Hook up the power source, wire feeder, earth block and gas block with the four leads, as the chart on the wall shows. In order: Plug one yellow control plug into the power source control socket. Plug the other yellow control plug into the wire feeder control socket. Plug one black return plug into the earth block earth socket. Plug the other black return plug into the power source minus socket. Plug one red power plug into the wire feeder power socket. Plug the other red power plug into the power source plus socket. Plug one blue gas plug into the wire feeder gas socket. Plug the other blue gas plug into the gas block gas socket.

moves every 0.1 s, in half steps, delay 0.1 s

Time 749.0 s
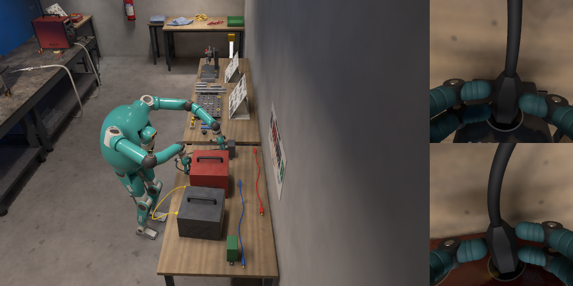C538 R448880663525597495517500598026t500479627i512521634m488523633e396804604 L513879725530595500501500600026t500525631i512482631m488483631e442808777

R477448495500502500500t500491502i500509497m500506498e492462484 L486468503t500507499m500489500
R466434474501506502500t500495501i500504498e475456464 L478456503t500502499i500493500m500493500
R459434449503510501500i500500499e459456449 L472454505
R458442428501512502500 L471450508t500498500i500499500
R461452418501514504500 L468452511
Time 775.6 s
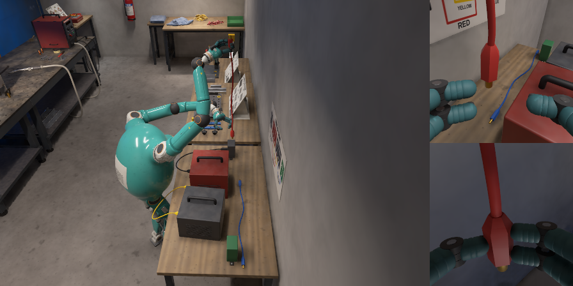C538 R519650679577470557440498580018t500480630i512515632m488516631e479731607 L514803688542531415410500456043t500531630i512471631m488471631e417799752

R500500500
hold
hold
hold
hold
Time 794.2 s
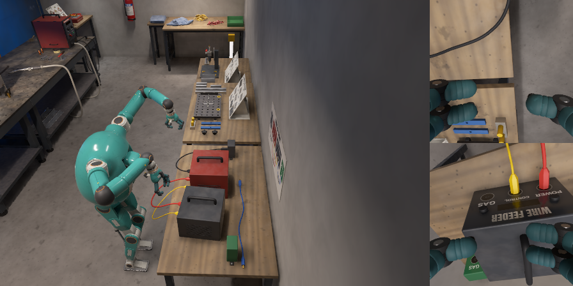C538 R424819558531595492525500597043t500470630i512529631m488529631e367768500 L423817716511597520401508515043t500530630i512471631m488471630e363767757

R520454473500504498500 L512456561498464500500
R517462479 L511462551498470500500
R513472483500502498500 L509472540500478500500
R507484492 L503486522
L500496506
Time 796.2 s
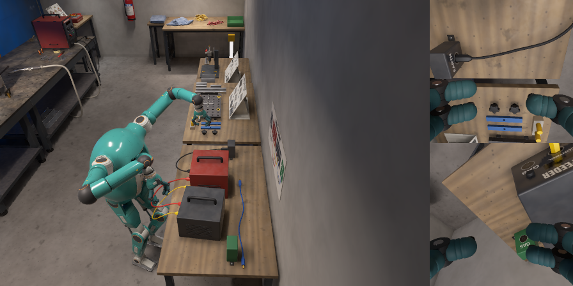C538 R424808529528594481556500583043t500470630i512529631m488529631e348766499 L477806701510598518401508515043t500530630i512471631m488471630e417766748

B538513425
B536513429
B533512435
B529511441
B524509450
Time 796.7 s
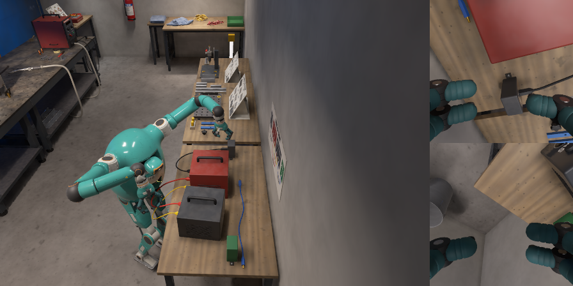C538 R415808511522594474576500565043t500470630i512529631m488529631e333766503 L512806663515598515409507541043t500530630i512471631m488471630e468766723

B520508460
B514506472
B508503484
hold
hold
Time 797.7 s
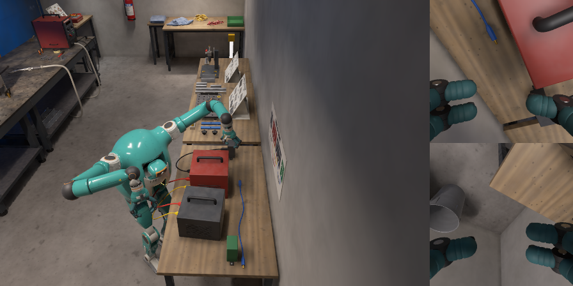C538 R409808504519594472583500556043t500470630i512529631m488529631e326766506 L523806644516598513414508551043t500530630i512471631m488471630e489766706

L517520498501494501500
L540542495503490500500
L555558491504486502500
L565566490504482502500
L568570490506480500500
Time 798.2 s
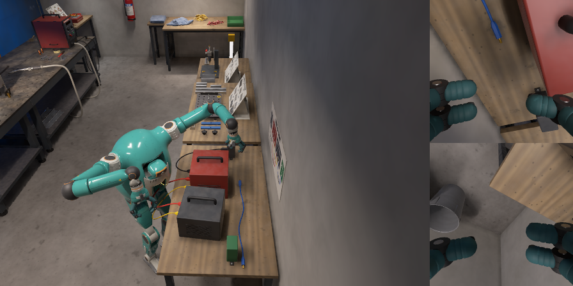C538 R409808504519594472583500555043t500470630i512529631m488529631e326766506 L532816643514598517410505543043t500530630i512471631m488471630e492768702

L565572490506480500500
L553578488506480500500
L538586488506478500500
L514592489506476500500e516530465
L495594489506476500500e512528472
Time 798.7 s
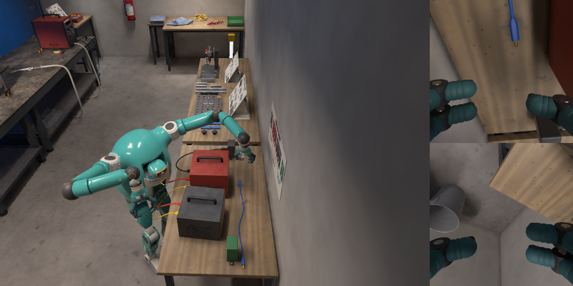C538 R409808504519594472583500555043t500470630i512529631m488529631e326766506 L546838640508597525403502524043t500530630i512471631m488471630e499776690

L482592490506476500500
L478594491506478500500
L480596494503484500500
L485594495501488501500
L490582498
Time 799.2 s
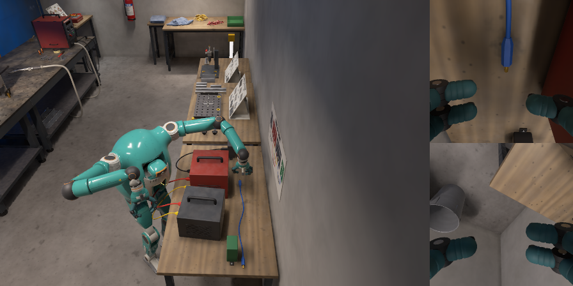C538 R409808504519594472583500555043t500470630i512529631m488529631e326766506 L541864638502595530400500505043t500530630i512471631m488471630e502786683

L496566498500498500500
L500548500
L500534500
L500516500
hold
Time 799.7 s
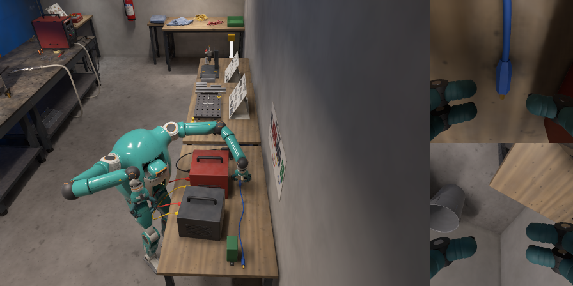C538 R409808504519594472583500555043t500470630i512529631m488529631e326766506 L540879638501595531400500503043t500530630i512471631m488471630e503795680

hold
hold
L500512508t500498500i500502500m500501500e500496506
L498526518497500500500t500492497i500506498m500506498e500502511
L497538523t500497499i500502499m500502499
L498542521496500498500t500492497i500506498m500506498
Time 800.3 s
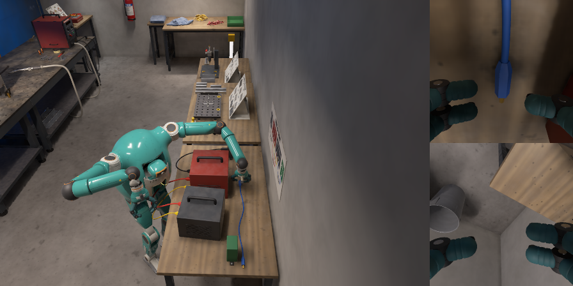C538 R409808504519594472583500555043t500470630i512529631m488529631e326766506 L540882640501595530400500503038t500528629i512473630m488472630e503795681

L498542516t500501501i500501501m500501501
L500532506t500496499i500505499m500505499
L500518500t500504502i500498501m500498501
Lm500498501
hold
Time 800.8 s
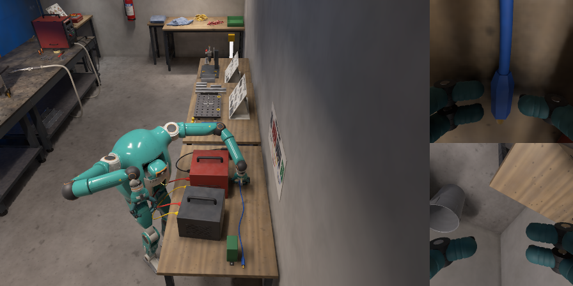C538 R409808504519594472583500555043t500470630i512529631m488529631e326766506 L539891643501596529400500503029t500523628i512477629m488477629e503799682

Lt500496501i500504501m500503501
Lt500494500m500504500
Li500505500m500505500
Lt500497500i500505500m500505500
Lt500498500i500505500m500505500
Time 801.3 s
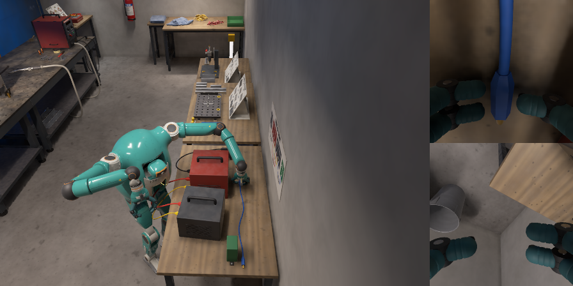C538 R409808504519594472583500555043t500470630i512529631m488529631e326766506 L539891643501596528400500503026t500521629i512479631m488478630e503799682

Lt500498500i500505500m500505500
Lt500497500i500505500m500505500
Lt500497500i500505500m500505500
Lt500496500i500505500m500505500
Lt500501500i500500499m500505501
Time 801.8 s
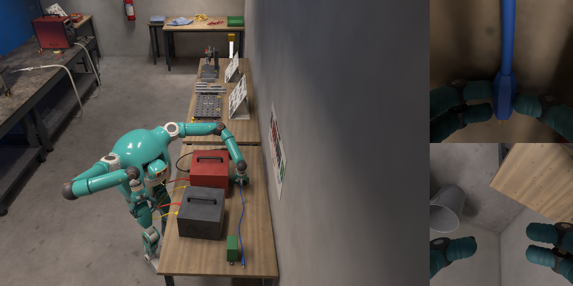C538 R409808504519594472583500555043t500470630i512529631m488529631e326766506 L539891643501596528400500503016t500518630i512486631m488486630e503799682

Li500500499m500502500
Lt500492495i500507496m500505497
Lt500483489i500513493m500511492
Lt500477484i500517490m500516489
Li500516491
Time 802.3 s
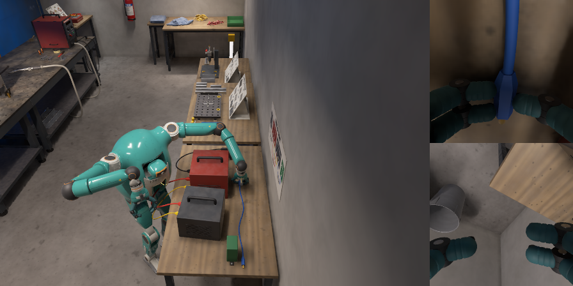C538 R409808504519594472583500555043t500470630i512529631m488529631e326766506 L539891643501596528400500503013t500518630i512488630m488488630e503799682

Lt500477484i500517491
Lt500477483m500516492
Lt500477482m500515493
hold
L500498500t500476481m500513495
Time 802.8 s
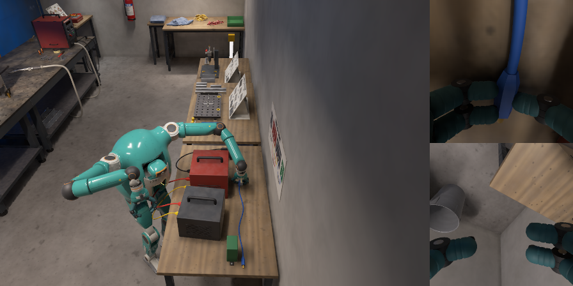C538 R409808504519594472583500555043t500470630i512529631m488529631e326766506 L539890643501596528400500503011t500518632i512489630m488491628e503799682

L501472499501502499500
L504438496503506494500
L509406495506508492500
L510392493507508490500e496444507
L511388492507508490500e494444506
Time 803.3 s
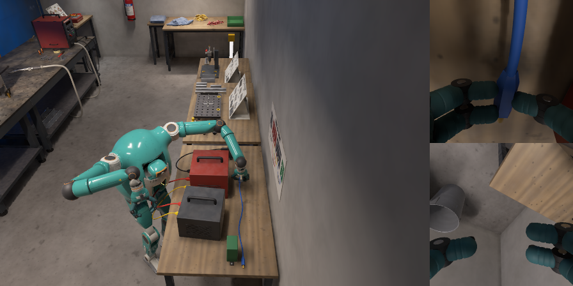C538 R409808505519594472583500555043t500470630i512529631m488529631e326766506 L540878642506595531400504506011t500518632i512489631m488491628e502793684

L511390495507508493500t500477479i500516489m500512495e494452506
L511390495509510492500e494456503
L511392495510510487500e493458501
L507396496513514482500e493460501
L500410497516518479500e491464503
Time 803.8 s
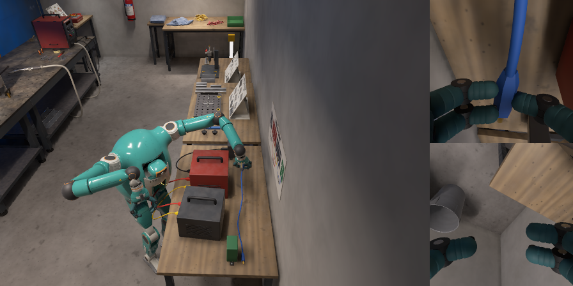C538 R409808504519594472583500555043t500470630i512529631m488529631e326766506 L544847641518591536402513516011t500517632i512489631m488491628e501779686

L499424499519522476500m500512497
L499434499518524475500
L499446501519522476500
L499446501520522475500
L499446501519522474500
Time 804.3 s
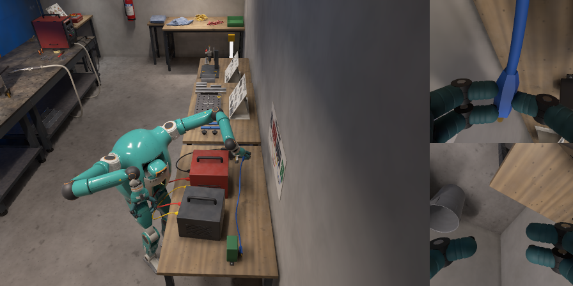C538 R409808504519594472583500555043t500470630i512529631m488529631e326766506 L544826641546578544413530538011t500517632i512489631m488490629e498772687

L499444501518524475500t500477478m500511496
L494446503519524476500
L491446503520522475500
L493446501519522474500
L493446501518522475500
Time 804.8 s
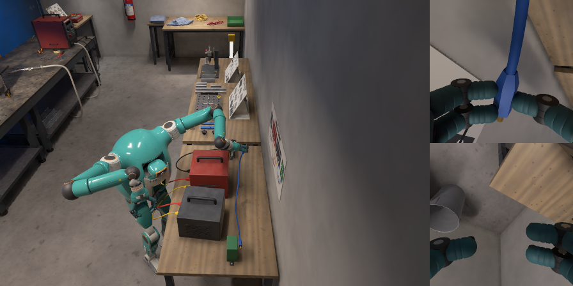C538 R409808505519594472583500555043t500470630i512529631m488529631e326766506 L544811641572555543432540562011t500517632i512489631m488490629e496768690

L493446504518522475500e487482521
L493446504518524475500i500517488m500511497
L493446504520524475500
L493448504520522475500
L494446503518522475500
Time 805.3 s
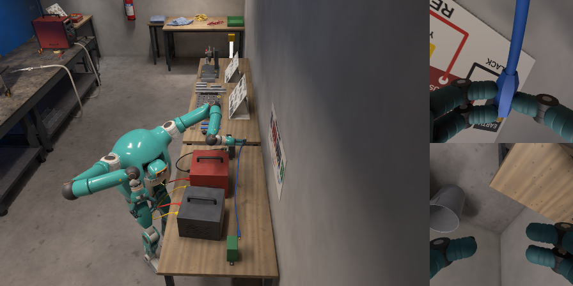C538 R409808504519594472583500555043t500470630i512529631m488529631e326766506 L542795642590529532459540582011t500517632i512489631m488490629e493765697

L494446503518522475500
L493446504519524474500
L493446504519524474500
L494444506518522475500
L496444504518522475500
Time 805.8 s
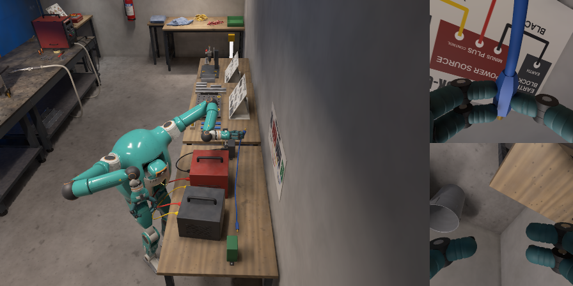C538 R409808504519594472583500556043t500470630i512529631m488529631e326766506 L541779642599501514487531594011t500517631i512489631m488489630e488765708

L496446504519524474500
L496446504519524474500
L497444506519524474500
L496444504517522478500t500478478i500518486
L496434504512514486500
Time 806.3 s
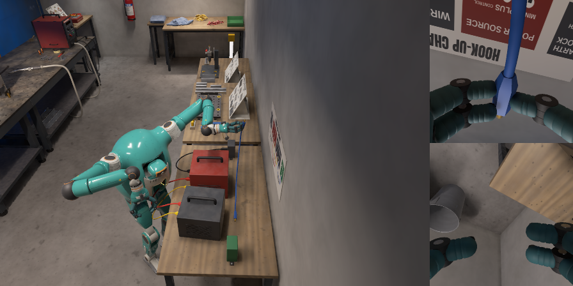C538 R409808504519594472583500555043t500470630i512529631m488529631e326766506 L540763643597477490513514598011t500516631i512488632m488489631e478769723

L496424501
L499432499
L500446494500502500500
L500460477499506499500t500479480i500520485m500514494
L500468456499512499500
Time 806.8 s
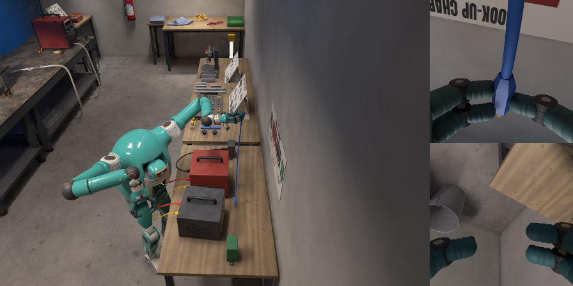C538 R409808504519594472583500555043t500470630i512529631m488529631e326766506 L539746643594471482521508597011t500516630i512487632m488488631e473769727

L500468431500516500500
L499464415500520500500
L498464405500522500500
L498468405500522500500e530470441
L499474409500520500500e525468443
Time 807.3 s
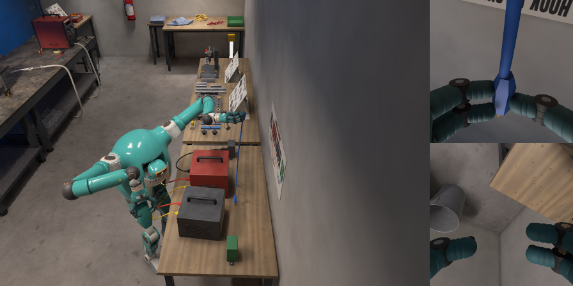C538 R409808504519594472583500555043t500470630i512529631m488529631e326766506 L539736623590471468536509593011t500516630i512487632m488488631e481764716

L499480415500518500500
L499488426500516500500
L500492436500514500500
L500494453500510500500t500479481i500520484m500515494
L499496467500506500500
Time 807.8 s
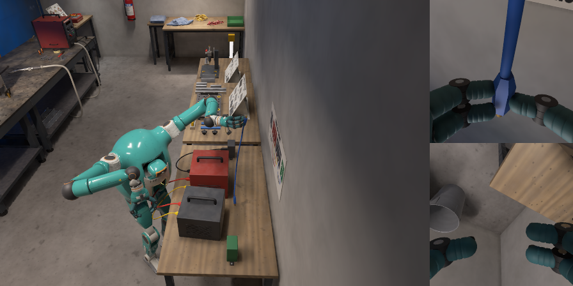C538 R409808504519594472583500555043t500470630i512529631m488529631e326766506 L538731601584471454550509586011t500516630i512487632m488488631e488758702

L499492484
L499488496500502500500
L500484500
L501482501
L500482500
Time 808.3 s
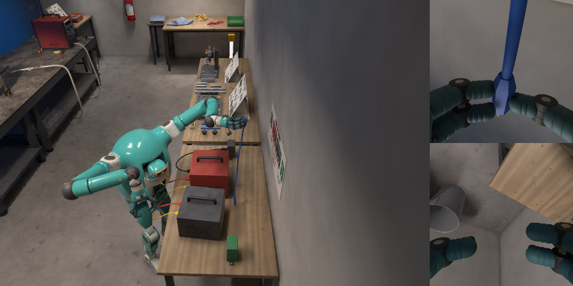C538 R409808504519594472583500555043t500470630i512529631m488529631e326766506 L538729596582471451553509584011t500516630i512487632m488488632e489757699

L499484499
hold
L500496500
hold
Lt500479482i500521483
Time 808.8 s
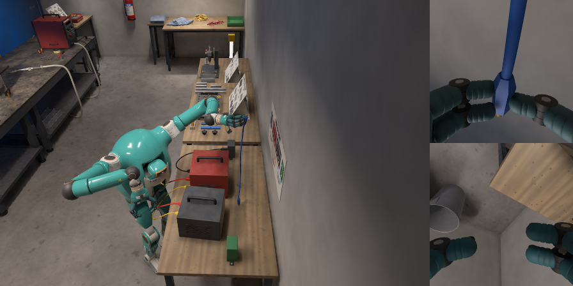C538 R409808504519594472583500555043t500470630i512529631m488529631e326766506 L538726596582471451553509584011t500516630i512487632m488488632e488756699

hold
hold
hold
hold
hold
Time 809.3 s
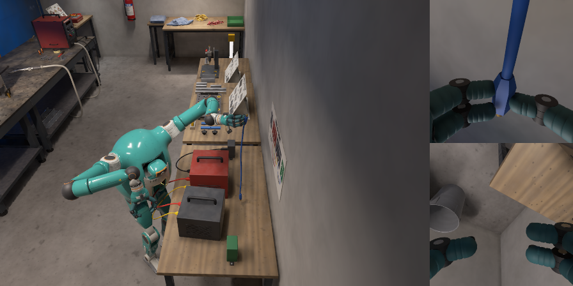C538 R409808504519594472583500555043t500470630i512529631m488529631e326766506 L538725596582471451553509584011t500516630i512487632m488488632e488756699

L497468500
R501500501 L493436498
R510498510510504502500 L487412498500502500500e490468487
R519496520520508503500 L483398497500504500500
R529494527528512503500 L476390495500506500500
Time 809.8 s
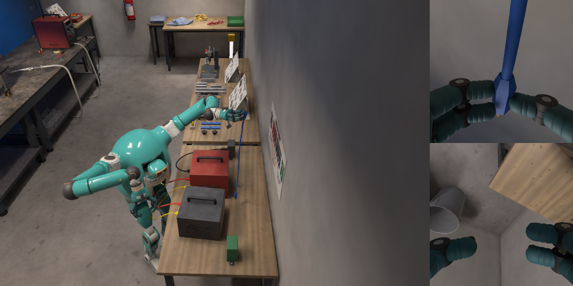C538 R409808506518595474584499554043t500470630i512529631m488529631e327765506 L537714596582471451553509584011t500516630i512487632m488488632e487752697

R535496533532514505500 L473396492501508501500
R537492536535514505500e527500494 L465390492500508500500e478456474
R536492535534514504500e545506492 L459390492500508500500t500479483m500515493e474452473
R536492535534516504500e547512491 L451390492500512500500e472454468
R535496536535516505500e544510494 L448394489500512500500
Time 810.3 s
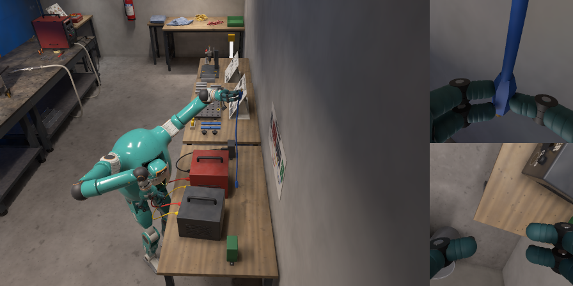C538 R419806515513599502590488541043t500470630i512529631m488529631e340765504 L528683594579471445559509580011t500516630i512488632m488488632e482741690

R537490536535514505500 L438386490499514499500
R535492536534514504500 L432392490499516499500
R533496535534514504500 L430414487500516500500
R535496536535514505500 L424436484500516500500
R536496535535516505500 L420466483500518500500
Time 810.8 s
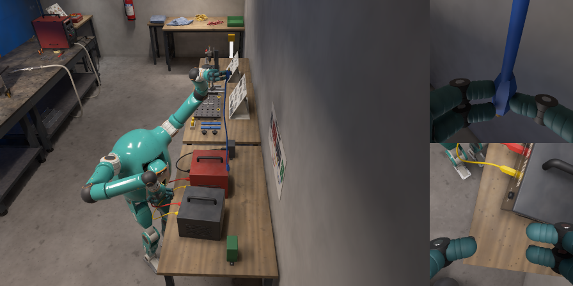C538 R428804526510594532596482523043t500470630i512529631m488529631e351768503 L510655591570471435570509571011t500516630i512488632m488488632e473728679

R537494536537516504500 L417488483499520499500e496496493
R535494536535514502500 L421498484499518499500
R535496536534514504500e521516499 L427502484500516500500t500479484i500521482
R535494536534516504500 L427498487500516500500
R535496536534516504500 L434498489500516500500
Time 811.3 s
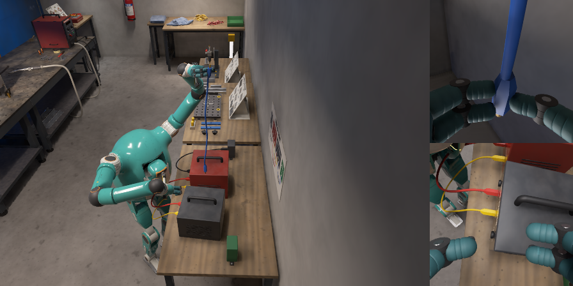C538 R438802536513579560598482503043t500470630i512529631m488529631e358774503 L488651586558471424581509559011t500516630i512488632m488488632e470726676

R533498537535514505500 L441500487500514500500
R535496536535514505500 L448500489500512500500e502500484
R535496536537516504500e516542496 L454500489500512500500
R535498536537516504500e516560496 L461500491500510500500
R535498539535516505500e517570498 L465500492500508500500
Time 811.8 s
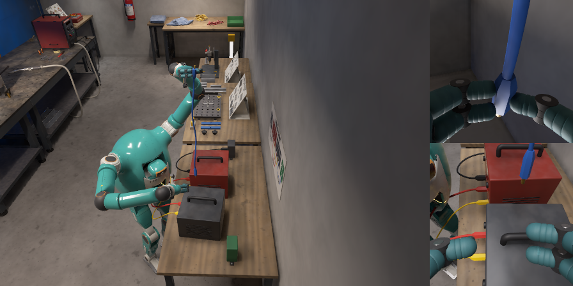C538 R448800547520556580598489483043t500470630i512529631m488529631e363782502 L472651583548471417587509548011t500516630i512488632m488488631e469725674

R536498546534514504500e520574500 L468498495500508500500
R538508566530512502500e530582508 L477500497500506500500
R542516582524510502500e535582516 L483500497500504500500
R534516579513506502500e534556518 L487498498
R521518560e525526512 L494500500500502500500
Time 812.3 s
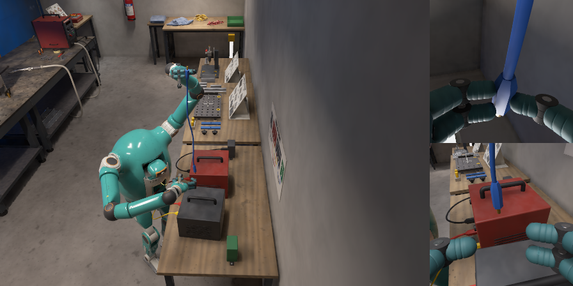C538 R458801563529533590595499470043t500470630i512529631m488529631e371802504 L464651581543471415590509542011t500516630i512488632m488488631e468724673

R509512533e511508506 L497500500
R503504509e501502501
R500500500e499500499
Re499502499
hold
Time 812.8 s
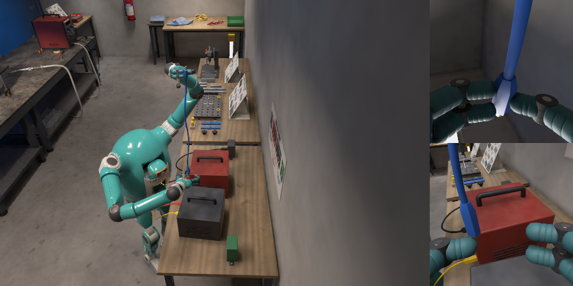C538 R461803571530531590595500469043t500470630i512529631m488529631e374806505 L463651581542471414591509542011t500516630i512488632m488488631e468724673

hold
hold
L500498500
hold
hold
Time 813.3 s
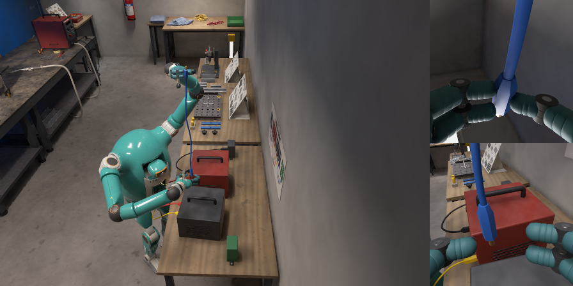C538 R461803571530531590595500469043t500470630i512529631m488529631e374806505 L464651581542471414591509542011t500516630i512488632m488488631e468724673

L499500501
hold
Lt500479485i500521481m500515493
hold
hold
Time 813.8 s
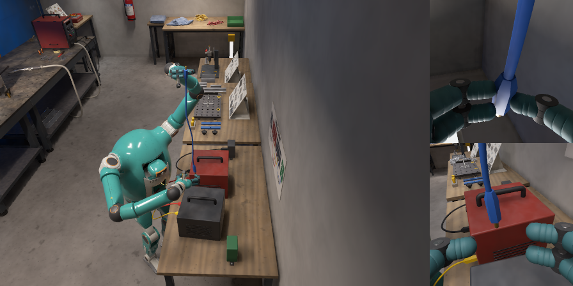C538 R461803571530531590595500469043t500470630i512529631m488529631e374806505 L463651581542471414591509542011t500516630i512488631m488488631e468724673

hold
hold
hold
Lt500478483i500519484m500513495
hold
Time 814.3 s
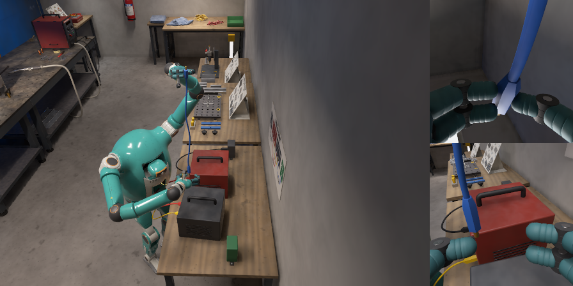C538 R461803571530531590595500469043t500470630i512529631m488529631e374806505 L463651581542471414591509542011t500517631i512489630m488489631e468724673

hold
hold
hold
hold
hold
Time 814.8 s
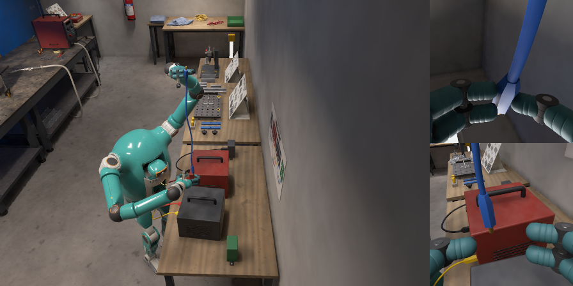C538 R461803571530531590595500469043t500470630i512529631m488529631e374806505 L463651581542471414591509542011t500517631i512489630m488490631e468724673

hold
hold
hold
hold
hold
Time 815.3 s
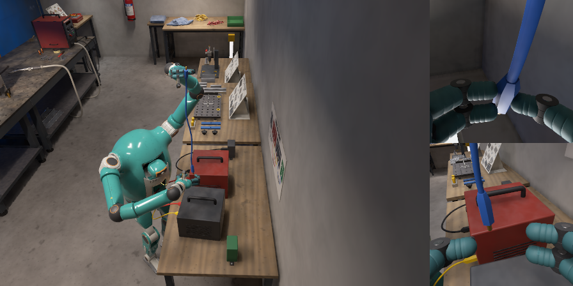C538 R461803571530531590595500469043t500470630i512529631m488529631e374806505 L463651581542471414591509542010t500517631i512489630m488490631e468724673

hold
hold
hold
hold
hold
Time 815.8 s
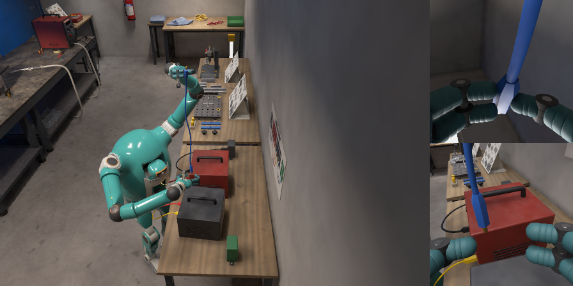C538 R461803571530531590595500469043t500470630i512529631m488529631e374806505 L463651581542471414591509542010t500516630i512489630m488490631e468724673

hold
hold
hold
Li500519484m500513493
hold
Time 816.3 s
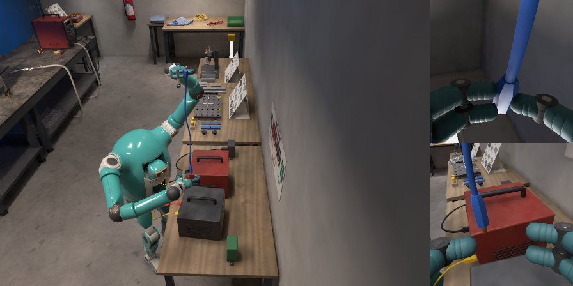C538 R461803571530531590595500469043t500470630i512529631m488529631e374806505 L463651581542471414591509542010t500516630i512489630m488490631e468724673

hold
hold
hold
hold
hold
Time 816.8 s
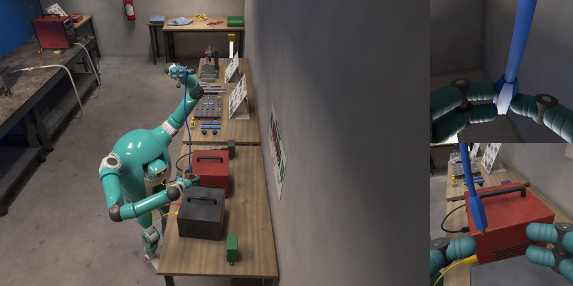C538 R461803571530531590595500469043t500470630i512529631m488529631e374806505 L463651581542471414591509542010t500516630i512489630m488490631e468724673

hold
hold
hold
hold
hold
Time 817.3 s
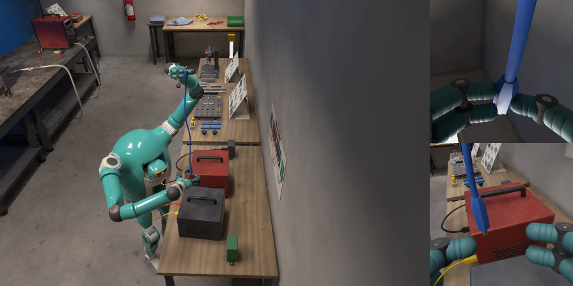C538 R461803571530531590595500469043t500470630i512529631m488529631e374806505 L463651581542471414591509542010t500516630i512489630m488490631e468724673

hold
hold
hold
hold
hold
